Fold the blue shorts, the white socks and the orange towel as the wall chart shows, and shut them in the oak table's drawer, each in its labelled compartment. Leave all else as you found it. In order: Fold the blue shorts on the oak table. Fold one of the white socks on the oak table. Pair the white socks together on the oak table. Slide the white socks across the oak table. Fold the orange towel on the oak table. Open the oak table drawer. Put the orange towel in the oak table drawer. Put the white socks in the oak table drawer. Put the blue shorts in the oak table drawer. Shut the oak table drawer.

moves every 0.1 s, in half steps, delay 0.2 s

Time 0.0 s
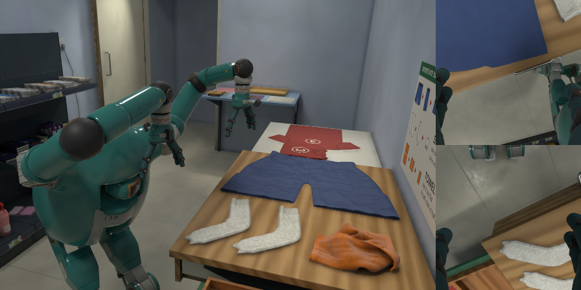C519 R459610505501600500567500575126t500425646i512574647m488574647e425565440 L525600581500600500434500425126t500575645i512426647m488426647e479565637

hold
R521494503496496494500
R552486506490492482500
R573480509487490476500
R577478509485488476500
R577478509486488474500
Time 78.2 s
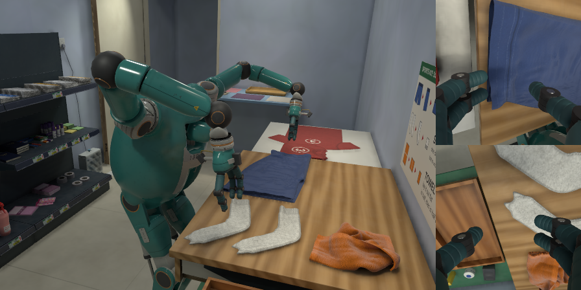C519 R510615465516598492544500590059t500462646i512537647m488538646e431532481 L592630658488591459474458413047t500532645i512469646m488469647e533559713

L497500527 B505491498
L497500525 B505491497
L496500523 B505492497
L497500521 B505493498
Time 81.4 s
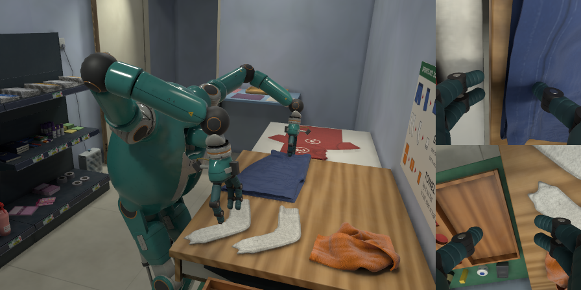C519 R508615451516598492546500589059t500462646i512537647m488538646e430532467 L593653657492596473473472408054t500536645i512465646m488465647e535561698

L500504500
hold
hold
L501502503497500501500t500492500i500508500m500508500
L501504507495500502500t500488500i500511500m500512500
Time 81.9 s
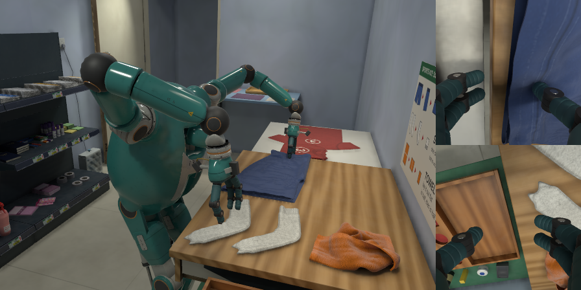C519 R508615451516598492546500589059t500462646i512537647m488538646e430532467 L593654657492596473473471408054t500537645i512465646m488465647e536562698

L503504508493500501500t500488500i500512500m500512500
L503504508493500501500t500499500i500504500m500503500
L504504511492500503500t500492498i500504499m500505498
L503504512492500503500t500482495i500510497m500512496
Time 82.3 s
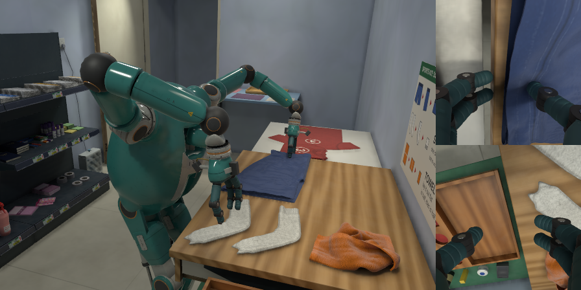C519 R508615451516598492546500589059t500462646i512537647m488538646e430532467 L593654657491594468473467410037t500530646i512476646m488476647e536562698

L502504510492500503500t500472491i500517495m500518494
L502502510489500504500t500503501i500500502m500499502
L502504510487500505500t500501502i500499502m500499502
L502506510485500504500t500501501i500499501m500500501
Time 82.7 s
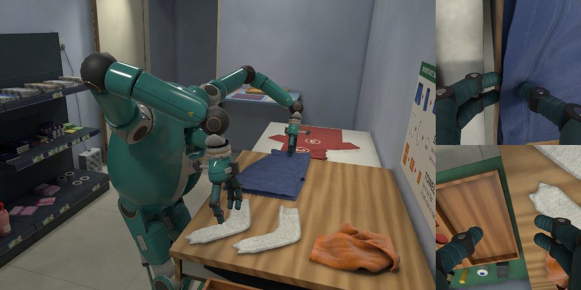C519 R508615451516598492546500589059t500462646i512537647m488538646e430532467 L593654659489592462474461412014t500516642i512485644m488485644e536563698

L503504508485500504500t500496500i500502500
L504502506488500503500t500494499i500503499m500504499
L503502503492500503500t500500501i500500501m500500501
Lt500500501i500497501m500496501
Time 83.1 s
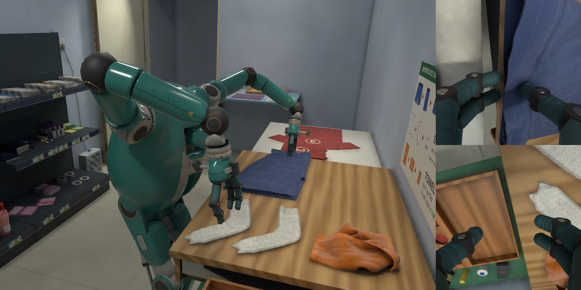C519 R508615451516598492546500589059t500462646i512537647m488538646e430532467 L594655661486587453475451416020t500521644i512484646m488484645e538565698

hold
hold
hold
hold
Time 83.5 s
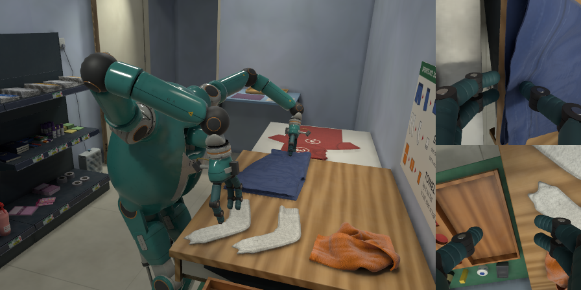C519 R508615451516598492546500589059t500462646i512537647m488538646e430532467 L594655661485585450476448418022t500521646i512482646m488481646e538566698

L500500500i500499500
Lt500498500
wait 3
L502490501t500506500i500493500m500493500
L502480501t500516500i500485500m500485500
L501478498508500497500t500518499
L499484493516500494500t500510499
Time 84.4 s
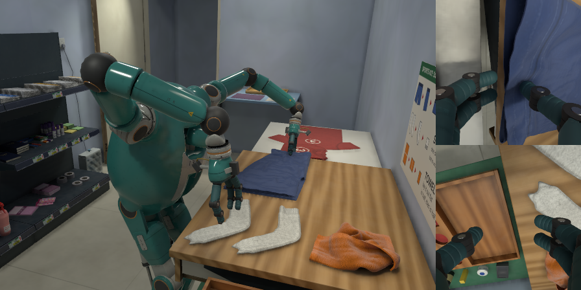C519 R508615451516598492546500589059t500462646i512537647m488538646e430532467 L594653662485586450476448418029t500524646i512477647m488478646e538565698

L496492489518500495500t500502500
L496498489515500496500
L497500492512500497500
L499500493512500497500t500499500
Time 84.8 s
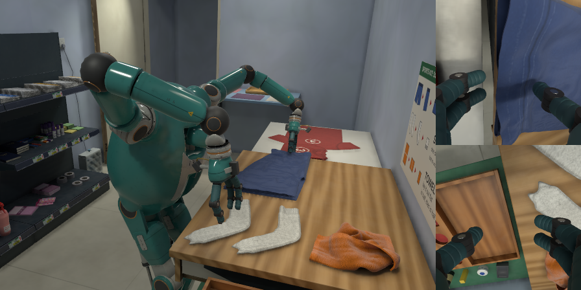C519 R508615451516598492546500589059t500462646i512537647m488538646e430532467 L594651660488591459474458413053t500536645i512466647m488466646e536562699

L499500493511500496500
L497500492509500495500
L497500492508500497500
L497500492507500499500
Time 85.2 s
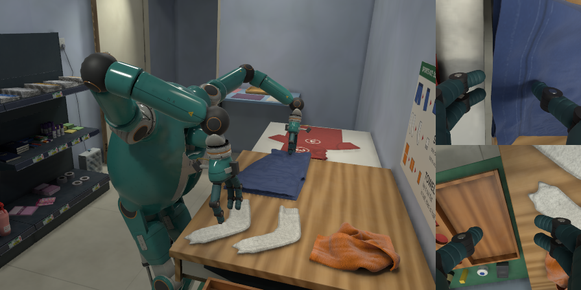C519 R508615451516598492546500589059t500462646i512537647m488538646e430532467 L593651659490594467473466410052t500535646i512466647m488466646e535561699

L498500495504500500500
L500502496504500500500
L499510497
L499518497
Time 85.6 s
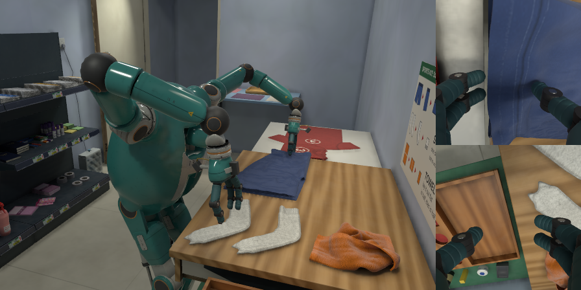C519 R508615451516598492546500589059t500462646i512537647m488538646e430532467 L593651658492595471473470408052t500535646i512466647m488466646e535561699

L498522499
L500518500
L500510500
hold
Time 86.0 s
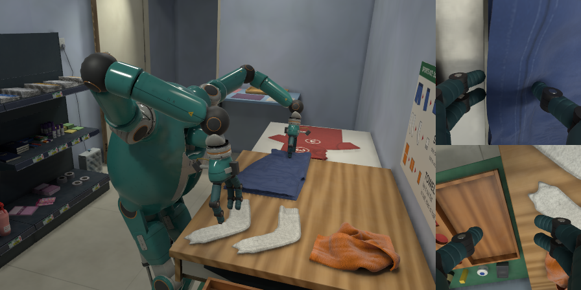C519 R508615451516598492546500589059t500462646i512537647m488538646e430532467 L593654657491596472473471408052t500535646i512466647m488466646e536562698

hold
L501504503497500501500t500495500i500505500m500505500
L502502505493500501500
L503502508493500501500i500505500
L504502511492500503500t500495500i500505500m500505500
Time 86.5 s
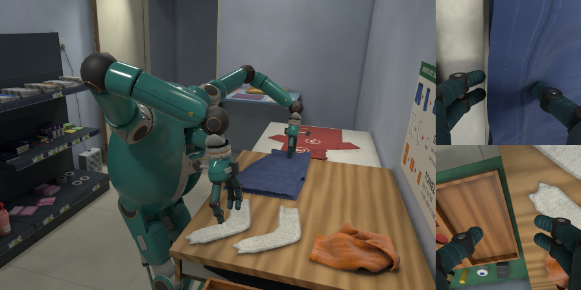C519 R508615451516598492546500589059t500462646i512537647m488538646e430532467 L593655657491595471473470408051t500535645i512467647m488467646e536562698

L502504510492500503500t500495500i500505500m500505500
L502504510490500502500t500500499i500505500m500505500
L502502510489500504500t500500499i500505500m500505500
L502502510487500505500i500505500m500504500
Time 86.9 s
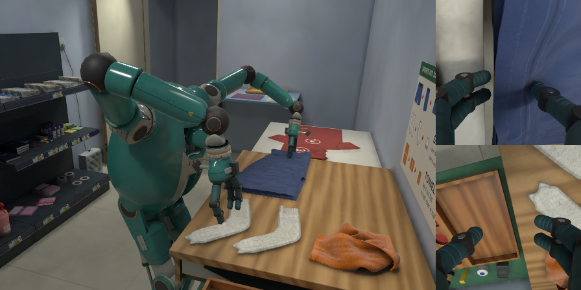C519 R508615451516598492546500589059t500462646i512537647m488538646e430532467 L593655658490593465474464411043t500533646i512473647m488473646e536563698

L503502508485500504500t500499500i500505500m500505500
L505500509483500503500t500500501i500505500m500504500
L503500508480502506500i500505500m500504500
L504502511477500507500i500505500m500504500
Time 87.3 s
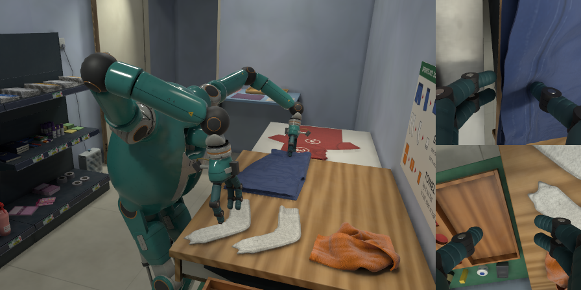C519 R508615451516598492546500589059t500462646i512537647m488538646e430532467 L594655660487590458475456414039t500534645i512478647m488478646e537565698

L504502511472500509500t500500499i500505500m500504500
L504502511469500510500t500500499i500505500m500504500
L504498506475500506500i500505500m500504500
L503496503486500502500i500505500m500505500
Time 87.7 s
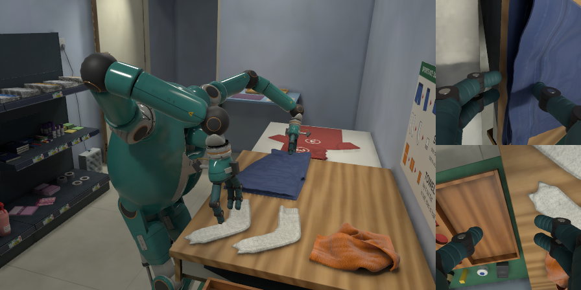C519 R508615451516598492546500589059t500462646i512537647m488538646e430532467 L594655662482579442477439424033t500534646i512485647m488483646e540569697

L501494503493500501500i500505500m500505500
L501496503i500505500m500505500
Li500505500m500505500
Li500505500m500505500
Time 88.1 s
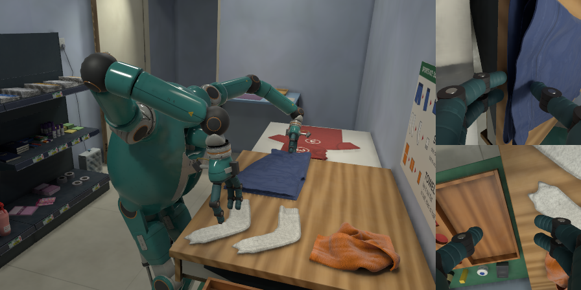C519 R508615451516598492546500589059t500462646i512537647m488538646e430532467 L595655663480571432480429432027t500534645i512491647m488488646e542574696

Li500506500m500505500
Li500505500m500505500
Lm500505500
Lt500498500i500503499m500502499
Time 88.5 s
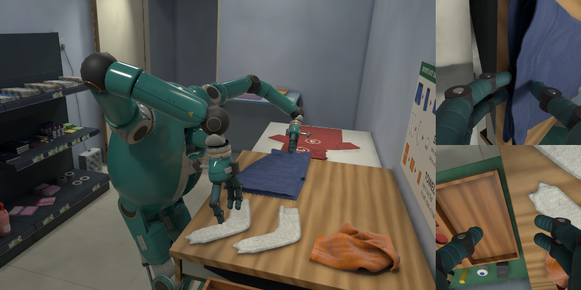C519 R508615451516598492546500589059t500462646i512537647m488538646e430532467 L595654663480570432480429433022t500534645i512496647m488494647e542574696

Lt500494499i500505497m500503498
Lt500494499i500506497m500503498
hold
Lt500497500m500502500
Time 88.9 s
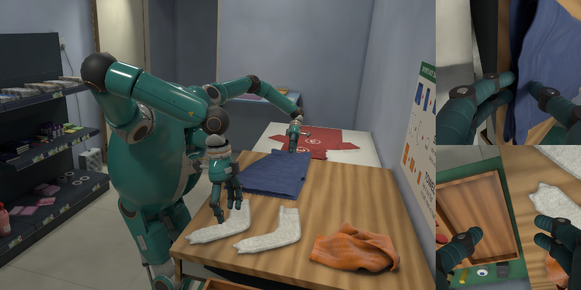C519 R508615451516598492546500589059t500462646i512537647m488538646e430532467 L595654663480571432480429432014t500530645i512499646m488499645e542574696

Lt500496500i500502499m500503499
Lt500498501i500497502m500500502
L499500502t500498501i500496502
Lt500497501
Lt500496500
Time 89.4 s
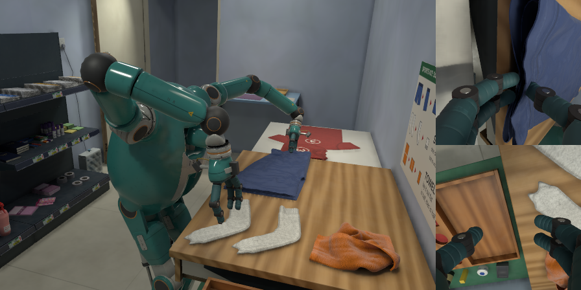C519 R508615451516598492546500589059t500462646i512537647m488538646e430532467 L595654663480571432480429432006t500526645i512503645m488501645e542574696

Lt500495500
Lt500495500
Lt500495500
Lt500495500
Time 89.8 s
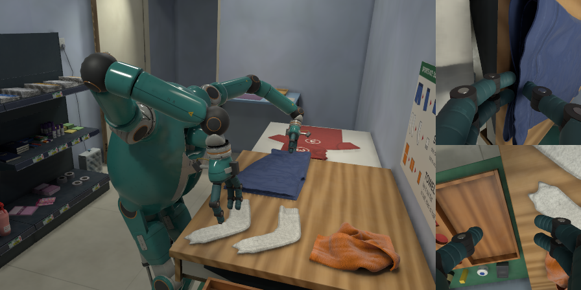C519 R508615451516598492546500589059t500462646i512537647m488538646e430532467 L595654663480571432480429432005t500522645i512500647m488500647e542574696

Lt500495500
Lt500495500
Lt500494500
Lt500493500
L500500504t500495499
L502500514t500488494i500508496m500508496
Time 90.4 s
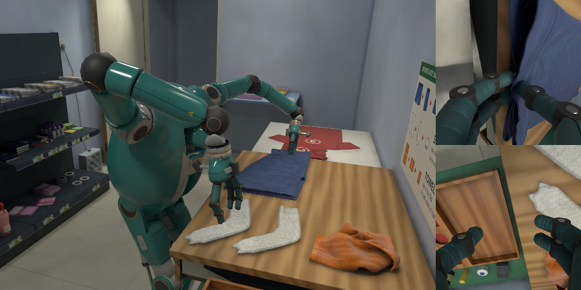C519 R508615451516598492546500589059t500462646i512537647m488538646e430532467 L595654663480571432480429432000t500517646i512499647m488500647e542574696

L504498520t500479489i500515492m500515491
L506496520t500474485i500519489m500520488
L506496520
L506498520
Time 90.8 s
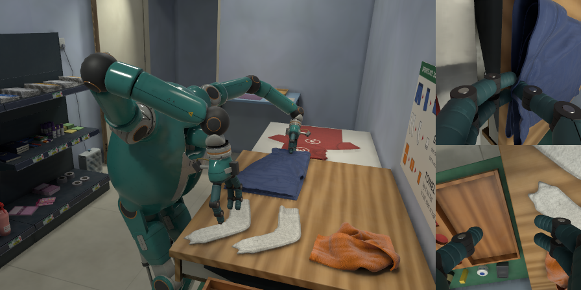C519 R508615451516598492546500589059t500462646i512537647m488538646e430532467 L595654666480570432480429432000t500513646i512501646m488500647e542574696

L506498516
hold
hold
hold
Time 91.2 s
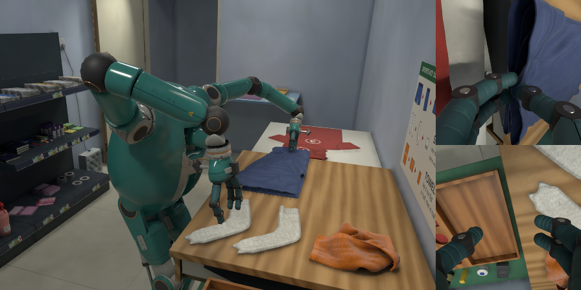C519 R508615451516598492546500589059t500462646i512537647m488538646e430532467 L596653669480571432480429432000t500512645i512502645m488500647e543576695

hold
L500500500
L499498497t500478489i500512493m500515491
L500496496t500491495i500498498m500501497
L498496495t500504499i500483501m500486500
L498496495t500508500i500481501m500482500
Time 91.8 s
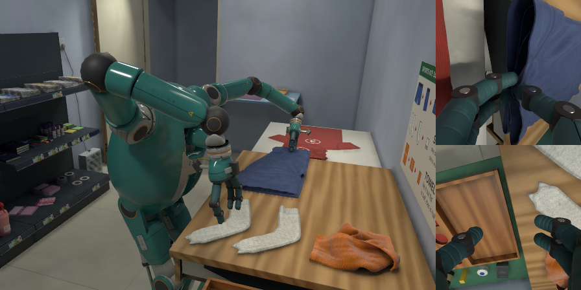C519 R508615451516598492546500589059t500462646i512537647m488538646e430532467 L596653669480571432480429432000t500512645i512502645m488500647e543576695

L498494495t500511502i500480502m500481501
L498494495t500506501i500490501m500490500
Lm500497500
L499500497
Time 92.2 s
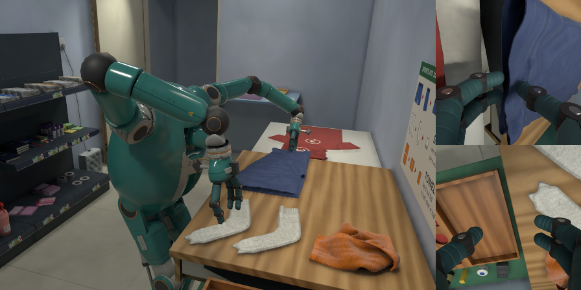C519 R508615451516598492546500589059t500462646i512537647m488538646e430532467 L596652668480571432480429432017t500519645i512484646m488484646e543575696

L497500492i500501500
L496500485
L497500483
L495500482
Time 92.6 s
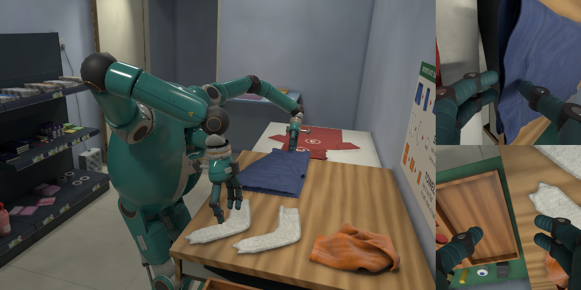C519 R508615451516598492546500589059t500462646i512537647m488538646e430532467 L595652667480571432480429432023t500521645i512480647m488481646e542574696

L494500484
L494498484
hold
L500500496
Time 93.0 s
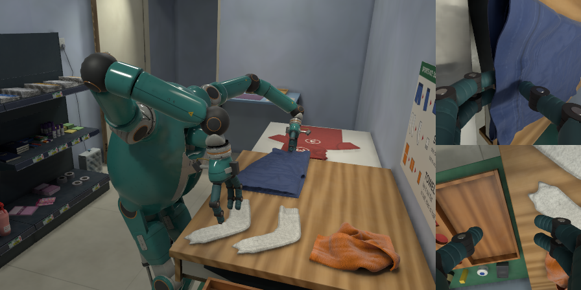C519 R508615451516598492546500589059t500462646i512537647m488538646e430532467 L594652664480571432480429432023t500521645i512481647m488481646e541572696

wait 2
Lt500496500i500504500m500503500
Lt500495500i500505500m500504500
L500498500i500505500m500504500
Lt500495500i500505500m500504500
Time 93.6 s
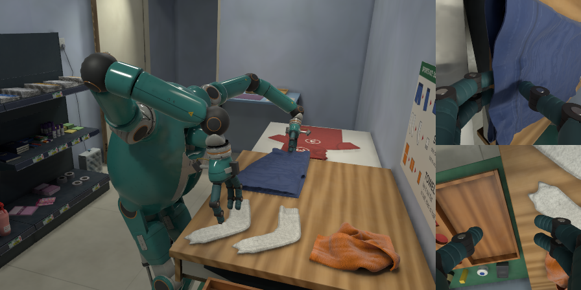C519 R508615451516598492546500589059t500462646i512537647m488538646e430532467 L594652662480571432480429432021t500520645i512482647m488481646e541572697

Lt500495500i500505500m500504500
Lt500495500i500506500m500505500
Lt500495500i500506500m500505500
Lt500495500i500506499m500505500
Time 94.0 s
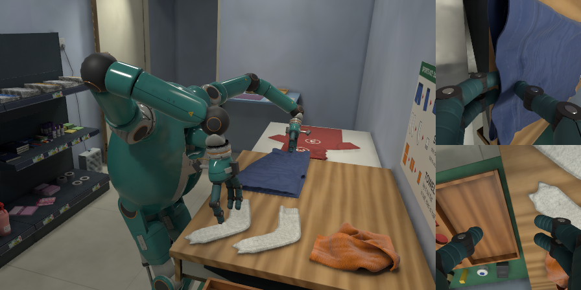C519 R508615451516598492546500589059t500462646i512537647m488538646e430532467 L594652662480571432480429432010t500513645i512487647m488486646e541572697

Lt500495500i500506499m500505500
Lt500495500i500506500m500505500
Lt500494500m500505500
Lt500493499i500507499m500506499
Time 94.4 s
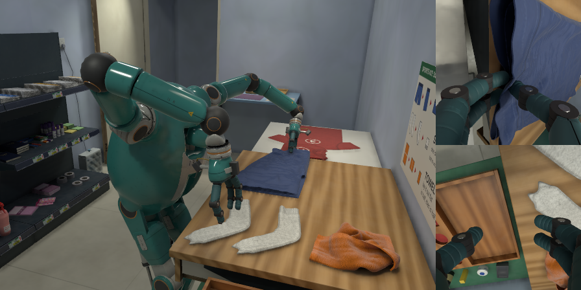C519 R508615451516598492546500589059t500462646i512537647m488538646e430532467 L594652662480571432480429432000t500509646i512493647m488491647e541572697

Lt500498498m500507499
Lt500495498i500505498m500503499
Lt500485493i500512494m500509495
Lt500475487i500518490m500515491
Lt500470482i500523487m500521489
hold
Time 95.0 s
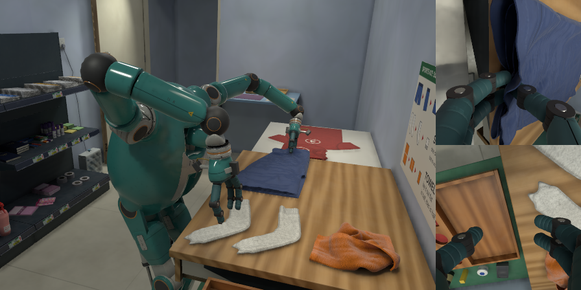C519 R508615451516598492546500589059t500462646i512537647m488538646e430532467 L594652662480571432480429432000t500507647i512495648m488495647e541572697

Lm500519490
Lm500519490
hold
Lt500473483
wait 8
L498478495504500500500
L496458489507500499500
L495446487508500497500
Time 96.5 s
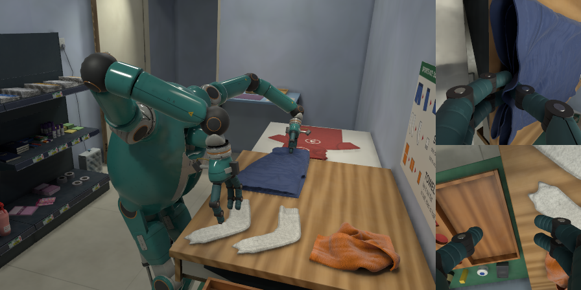C519 R508615451516598492546500589059t500462646i512537647m488538646e430532467 L594651662480571432480429432000t500506646i512496648m488496646e541572697

L493448486508500497500
L495448487507500499500
L496448485507500499500
L492446474511500496500
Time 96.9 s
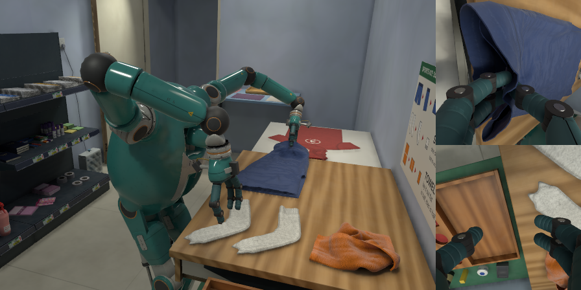C519 R508615451516598492546500589059t500462646i512537647m488538646e430532467 L593640659481575437479434428000t500506646i512496648m488496646e536564699

L489444466515500496500
L487442461518500495500
L487444461518502495500
L487444461518502495500
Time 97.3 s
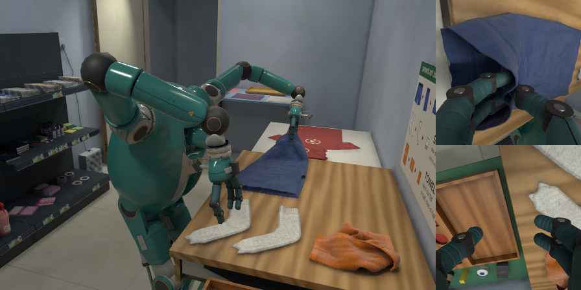C519 R508615451516598492546500589059t500462646i512537647m488538646e430532467 L592630655483580442477440423000t500506646i512496648m488496646e531558700

L488446459518500495500
L485454451522500495500
L483462446527500493500
L483466442530500492500
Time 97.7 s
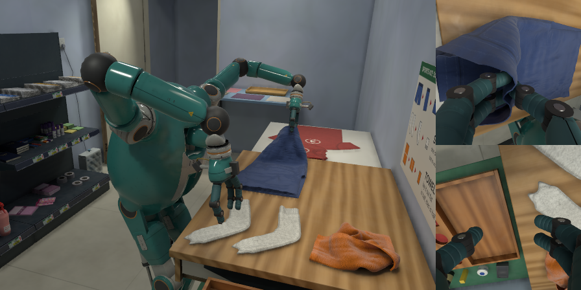C519 R508615451516598492546500589059t500462646i512537647m488538646e430532467 L589617645487589456474454415000t500505646i512496647m488496646e528554701

L481466441530500492500
L483466442530500492500
L484468442528500491500e552508462
L484480444528500491500
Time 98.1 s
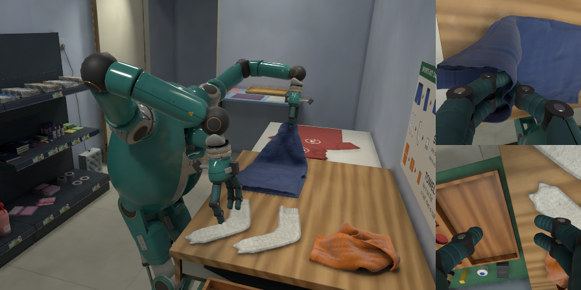C519 R508615451516598492546500589059t500462646i512537647m488538646e430532467 L585609633493597476472475407000t500505646i512496647m488496646e532555698

L485488447530500492500
L484496449530500492500
L486496450528500491500
L485496451528500491500
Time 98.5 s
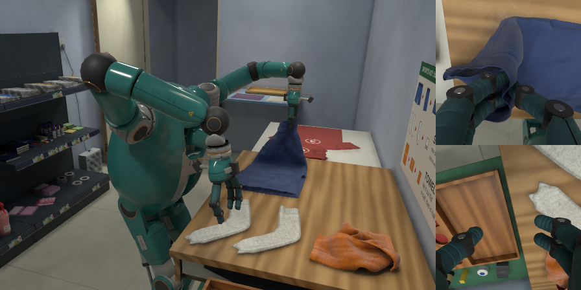C519 R508615451516598492546500589059t500462646i512537647m488538646e430532467 L582605622499600498471498404000t500505646i512496647m488497646e544557690

L485496451530500492500
L486496450530500492500e547492416
L488496453526500492500e534480419
L491496472516500494500
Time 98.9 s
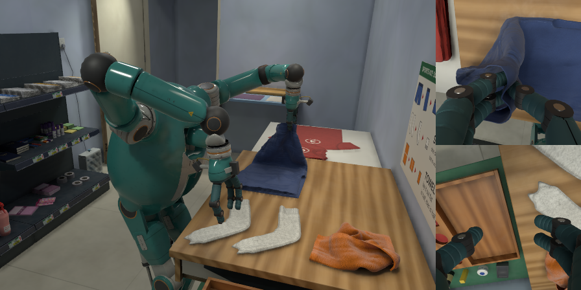C519 R508615451516598492546500589059t500462646i512537647m488538646e430532467 L579605612506598520472521406000t500505646i512496647m488497646e557559675

hold
hold
hold
L501500498
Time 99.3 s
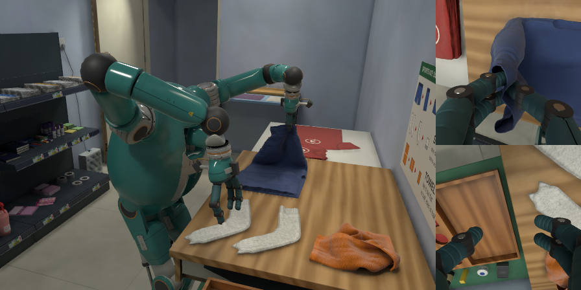C519 R508615451516598492546500589059t500462646i512537647m488538646e430532467 L577604607509595530473531409000t500505646i512496647m488497646e561556664

hold
hold
hold
hold
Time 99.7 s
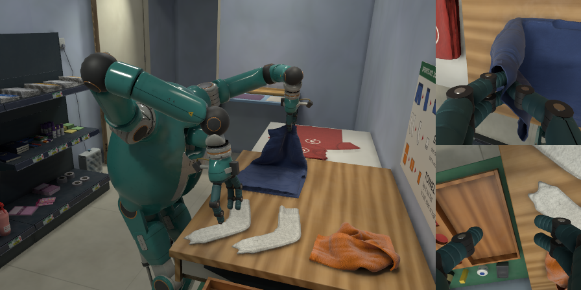C519 R508615451516598492546500589059t500462646i512537647m488538646e430532467 L578604607509595529473531409000t500505646i512496647m488497646e561556664

hold
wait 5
L503498517489500504500e483492532
L509498533477500507500e464484565
L512496541470500508500
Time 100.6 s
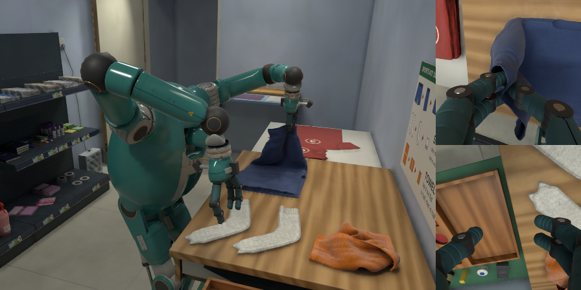C519 R508615451516598492546500589059t500462646i512537647m488538646e430532467 L578604607509595529472530409000t500505646i512496647m488497646e561556664

L511500540469500510500
L511500540469500510500
L511498538469500510500
L511498538469500510500
